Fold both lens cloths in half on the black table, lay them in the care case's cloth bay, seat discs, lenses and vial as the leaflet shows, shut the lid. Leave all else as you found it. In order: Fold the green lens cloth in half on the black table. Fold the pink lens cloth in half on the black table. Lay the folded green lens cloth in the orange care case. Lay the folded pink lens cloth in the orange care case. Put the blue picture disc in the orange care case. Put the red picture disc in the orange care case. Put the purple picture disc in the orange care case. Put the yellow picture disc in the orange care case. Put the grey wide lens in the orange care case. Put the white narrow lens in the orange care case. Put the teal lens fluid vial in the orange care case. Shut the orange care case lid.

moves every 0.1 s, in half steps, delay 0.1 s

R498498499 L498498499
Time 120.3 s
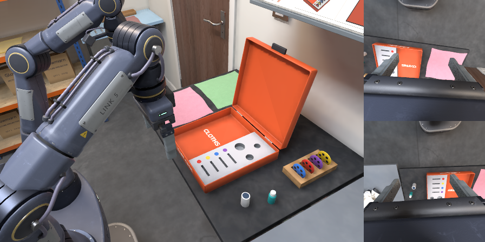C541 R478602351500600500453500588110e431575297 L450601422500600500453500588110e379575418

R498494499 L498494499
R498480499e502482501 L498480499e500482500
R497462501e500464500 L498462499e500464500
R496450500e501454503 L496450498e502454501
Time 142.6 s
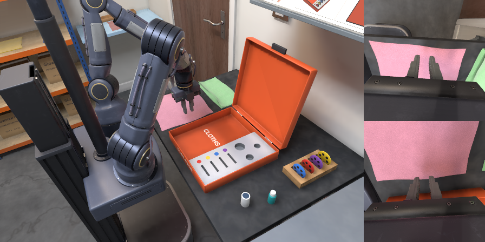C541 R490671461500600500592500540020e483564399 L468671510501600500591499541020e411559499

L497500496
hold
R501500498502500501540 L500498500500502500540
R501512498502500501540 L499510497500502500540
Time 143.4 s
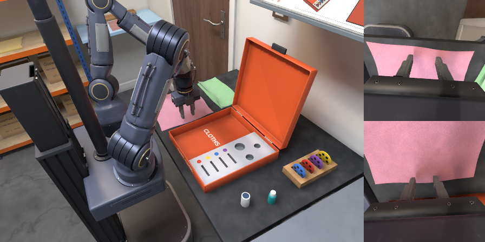C541 R490678460499600500591501540052e486566402 L468678509500600500592500540060e418560500

R498528499 L498528499
R499520497 L498518499
hold
hold
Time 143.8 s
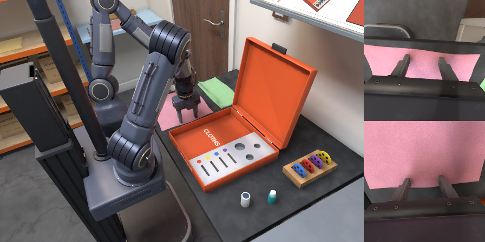C541 R490682460500600500591500540062e486568405 L468682509500600500591500540062e421561501

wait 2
R499504497500500500490 L498504499500502500490
R499504497500500500490 L498504499500502500490
R499504497500500500490 L498504499500500500490
hold
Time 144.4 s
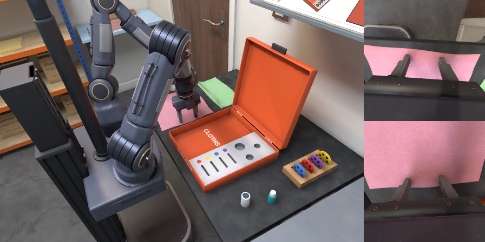C541 R490682460500600500591500541062e486568405 L468682509500600500592500540058e421561501

R499504497500500500490 L499504497500500500490
R499504497500500500490 L499504497500500500490
R499504497500500500490 L498504499500500500490
R499504497500500500490
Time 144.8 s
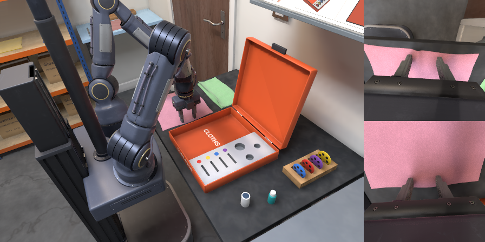C541 R490682460500600500591500541044e486568405 L468682509500600500592500540053e421561501

R499504497500500500490
R499504497500500500490 L499504497500500500490
R499504497500500500490 L499504497500500500490
R499504497500500500490 L496504498500500500490
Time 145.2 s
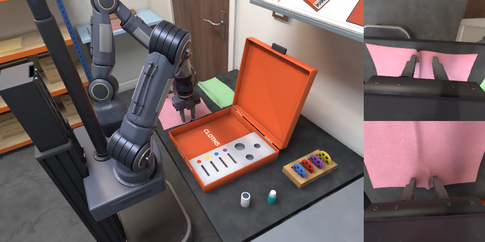C541 R490682460500600500591500541035e486568405 L468682509500600500592500540035e421561501

R499504497500500500490 L496504498500500500490
R499504497500500500490 L498504499500500500490
R499504497500500500490 L498504499500500500490
R499504497500500500490 L497504496500500500492
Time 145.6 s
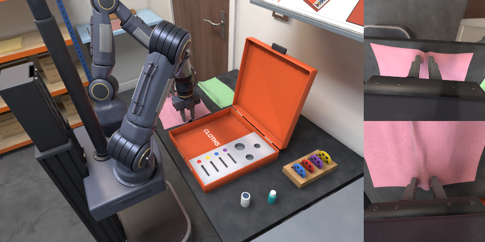C541 R490682460500600500591500541026e486568405 L468682509500600501592500540016e421561500

R499504497500500500490 L497504496500500500492
R499504497500500500490
R499504497500500500492 L496504498500500500495
R499504497500500500493
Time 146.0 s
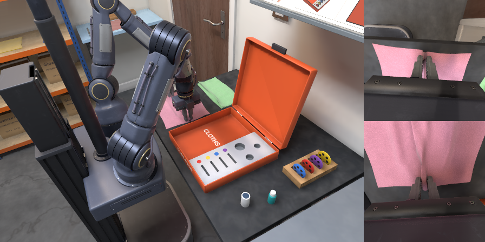C541 R490682460500600500591500541011e486568405 L469682509500600501592499540003e421561500

R499504497500502500495 L496504498
R499504497500502500495
R499504497500500500500
R499500497 L496500498
R497490496 L495490497
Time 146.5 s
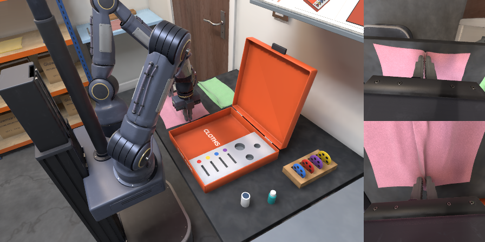C541 R490682461500600501591500541008e486568405 L469682509501600501592499540003e421561500

R493470497 L494470495
R489452495 L490450493
R486438493 L486438491
R481432493 L483432490
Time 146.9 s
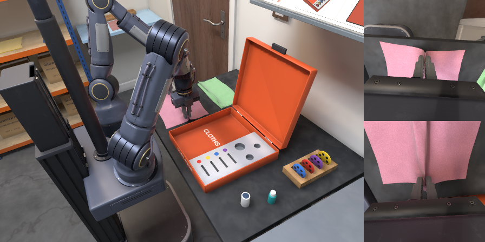C541 R489676460500600501591500540008e484565401 L467676509500600501592499540003e415559500

R474426490 L476428486
R469422485 L470424483499500502500
R468424484499500502500 L468424484498500504500
R475438488497500505500 L475436488497500505500
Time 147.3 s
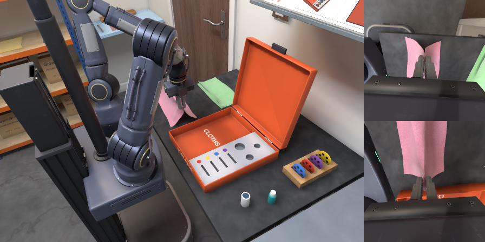C541 R483658458500600501591500541008e476560388 L462658506500600501592500540003e393559498

R498484499494500513500 L499484497494500513500
R522530509490500520500e544522537 L524530509490500520500
R540554515489500523500 L539552516490500522500
R542554518491500522500 L541552517492500521500
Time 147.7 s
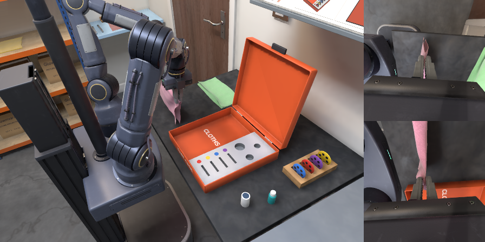C541 R484657458489599495591512540008e483563394 L463657506489599495591512540003e406558499

R542548518492500521500 L541548517492500521500
R544542519490500520500 L544544519490500520500
R546538520491500518500 L548538521490500520500
R548538521493500519500 L548538521492500521500e607544507
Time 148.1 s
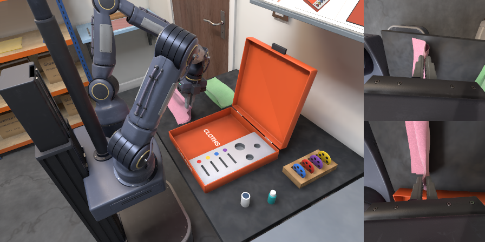C541 R492666462475596489588527539008e492570402 L471666510476596490588526539003e425562500

R548536521493500519500 L547534518493500519500
R544532519492500516500 L545530517493500514500
R542528518493500514500 L542528518493500514500
R541526517494500513500 L539526516494500513500
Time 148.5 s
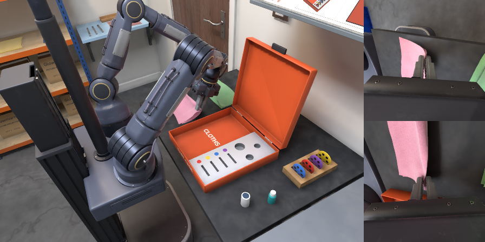C541 R504675467461590483583543537008e504585414 L483675515461591483583542536003e449575503

R535522515495500511500 L535522515495500511500
R526516510497500507500 L526516510497500507500
R512508503 L513508504498500504500
hold
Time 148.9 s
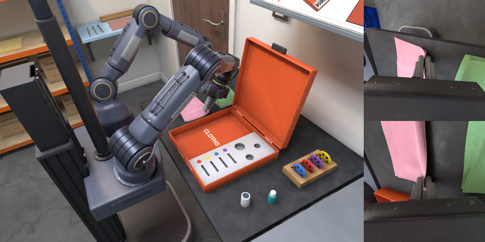C541 R511679470454587480579550535008e508593418 L490679518455587480580550535003e457583505

hold
hold
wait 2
R499498502
hold
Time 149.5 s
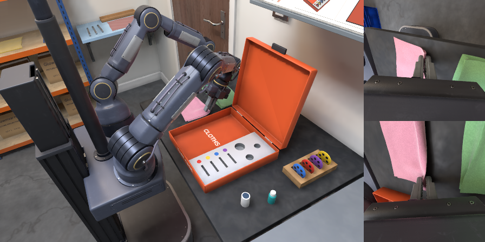C541 R511679470454587480579550535008e508593418 L490679518455587480580550535003e457583505

hold
R499500497500500500512 L498498499500500500517
hold
hold
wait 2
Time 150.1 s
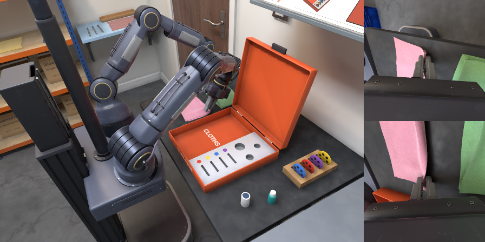C541 R511679470454587480579550535018e508593419 L490679518455587480580550535014e457583505

R498498499
hold
R500488500 L501488498
R504472502 L504472500
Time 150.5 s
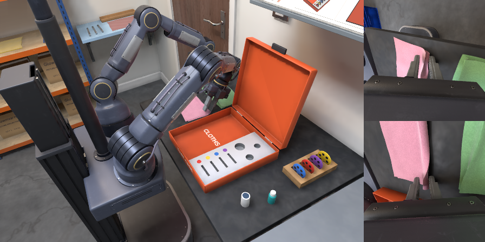C541 R511679471454587480579550535020e507593419 L490679518454587480580550535020e457582505

R512458503501500498500e500494496 L511458505501500498500
R517454506499500493500e495492497 L516454508503500493500
R522464509499498484500 L522464509505500485500
R526478510500496473500 L526478510504498478500
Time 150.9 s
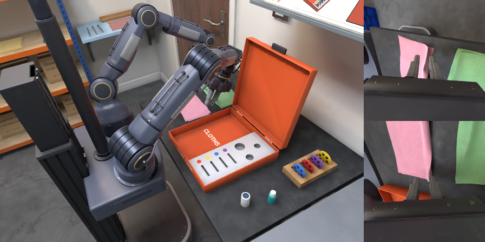C541 R514671472458588480581547535020e507591418 L493671520458589481581546535020e455580505

R528492511500496469500 L527492513504498473500
R526500510500496467500 L526502515508498470500
R526504510500496467500 L527504513508498469500
R528504511500496467500 L527502513508498469500
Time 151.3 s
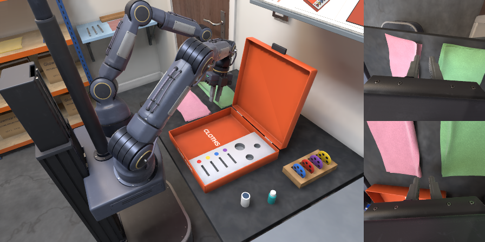C541 R521670475483596479589525538020e500586421 L500670523480597486589524538020e448575505

R528502511500496467500 L525502512508498470500
R524502509500498469500 L523502511506498474500
R519500507499498475500 L519500507504500478500
R513500504500498482500 L513500504503500484500
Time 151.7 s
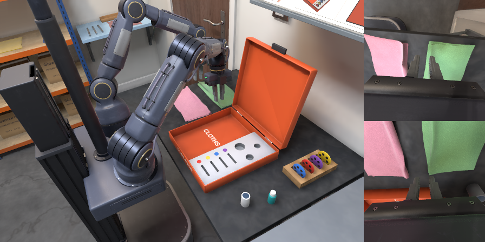C541 R526670477503597478592506540020e496584423 L505671525498599489591506540020e444573506

R508500502501498489500 L507500503503500490500
hold
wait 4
R497498496
hold
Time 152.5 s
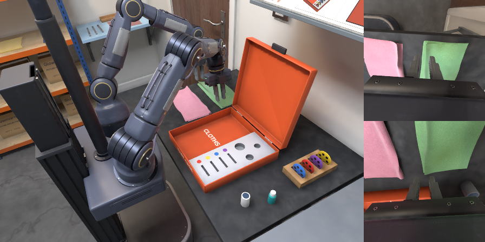C541 R528671478509597478591500541020e494583424 L506671526504599491592500540020e442572507

hold
R501502498500500500520 L499500497500500500520
R504516497 L499516497
R504532497 L499532497500498500500
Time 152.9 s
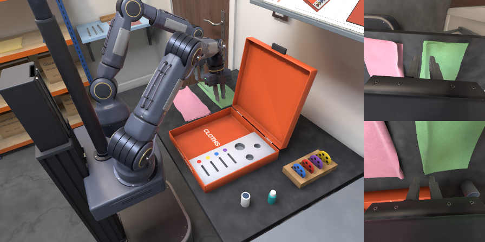C541 R528671478509597478591500541020e494583424 L506671526504599491592500540020e442572507

R504536497501502498500 L499536497
R501532498 L497532496
R501528498 L497528496e516510499
R501524498 L499524497
